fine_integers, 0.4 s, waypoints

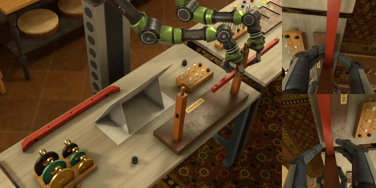R 619 186 239, 0 18 -98, -100 3 1, 34, tips 0 -26 145, 12 25 146, -12 25 146. L 623 317 227, -5 -14 -99, 100 -4 -5, 12, tips 0 15 144, 12 -14 146, -12 -14 146. Base. Camera 1314 -1160 1587, -49 49 -72, 70 71 1
61914,18550,23920,-20955,21570,2043,3410,0,-2622,14538,1152,2497,14630,-1151,2498,14631,62317,31670,22700,22105,21332,-2022,1184,0,1468,14399,1151,-1432,14595,-1151,-1422,14605,0,0,0

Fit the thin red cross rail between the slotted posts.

61935,18805,22425,-20902,21515,2056,3344,0,-2434,14541,1152,2314,14634,-1152,2315,14634,62300,31643,22789,22104,21323,-2033,0,0,-565,13477,1151,451,13791,-1151,648,13617,1,2,1
